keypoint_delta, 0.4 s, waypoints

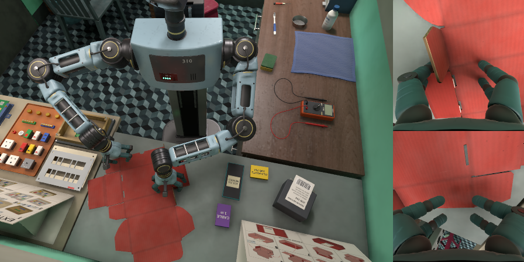R -354 1005 410, 24 97 1, -97 24 -6, 41, tips 19 -28 113, 19 29 113, -19 28 113, -19 -28 113. L -147 1017 286, -1 99 -13, -100 -2 -6, 69, tips 19 43 131, 19 -42 131, -19 -68 127, -19 48 130. Base. Camera 1834, -3 88 47, 100 3 0

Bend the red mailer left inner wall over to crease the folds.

R498499489496501506506499501t500500500i500500499m500500500r500499500 L517508502500501498509498499t500500500i500500500m500537504r500488503 B500500500
